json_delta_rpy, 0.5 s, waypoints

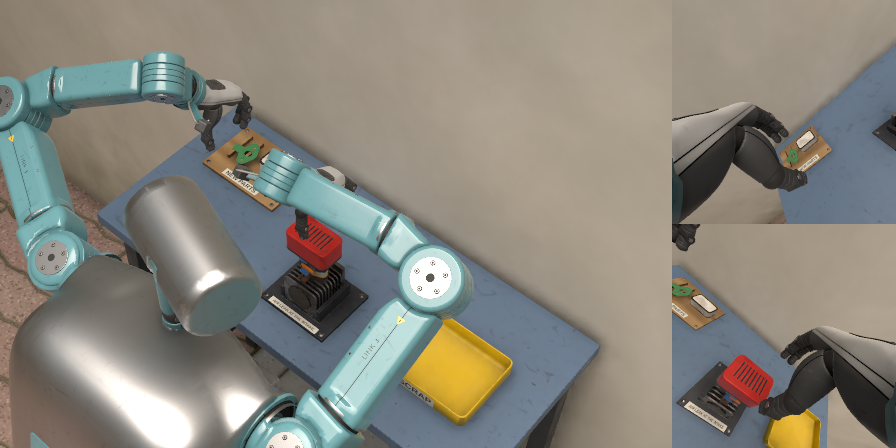R 454 33 253, -1 0 -100, 100 0 -1, 71, tips 15 4 124, 21 90 125, 4 90 125. L 479 279 260, 0 0 -100, -100 0 0, 59, tips 15 -10 124, 21 -84 126, 4 -84 125. Base. Camera -411 -739 1680, 48 41 -78, 66 -75 1

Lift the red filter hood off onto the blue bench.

{"right": {"position": {"x": 1.5, "y": 20.0, "z": -23.0}, "rotation": {"roll": 0.4, "pitch": -0.3, "yaw": 0.2}, "thumb": {"thumb_x": 0.1, "thumb_y": -0.5, "thumb_z": 0.0}, "index": {"index_x": -0.1, "index_y": 0.3, "index_z": -0.2}, "middle": {"middle_x": 0.0, "middle_y": 0.2, "middle_z": 0.0}}, "left": {"position": {"x": 5.5, "y": 13.7, "z": -24.4}, "rotation": {"roll": 0.1, "pitch": -0.2, "yaw": 0.0}, "thumb": {"thumb_x": 0.5, "thumb_y": 0.2, "thumb_z": -0.2}, "index": {"index_x": 0.0, "index_y": -0.3, "index_z": 0.0}, "middle": {"middle_x": 0.0, "middle_y": 0.1, "middle_z": 0.0}}, "base": {"forward": 0.0, "left": 0.1, "turn_left": 0.0}}
